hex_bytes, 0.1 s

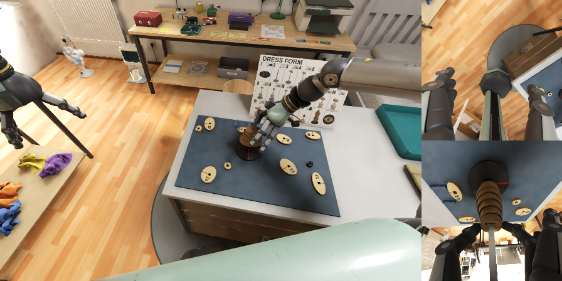R 172 525 466, -55 83 6, -12 -1 -99, 35, tips 0 -28 145, 23 93 137, 0 25 146, -23 85 141. L -426 348 323, -1 100 1, 82 0 57, 126, tips 0 76 145, 23 -74 147, 0 -74 147, -23 -74 147. Base. Camera 680, 0 79 61, 100 0 0

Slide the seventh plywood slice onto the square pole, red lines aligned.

80E7FF7F9800800800D718007E480080080080080083980B800800800800800800800800800000800800800800800800800800800800800800800800800
